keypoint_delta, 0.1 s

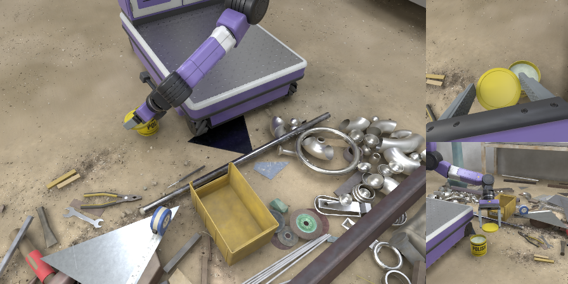R -255 696 678, -59 74 33, 49 0 87, 91. Camera 841, 0 78 63, 100 0 0

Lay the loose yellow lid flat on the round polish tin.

R498513509502499520511499502
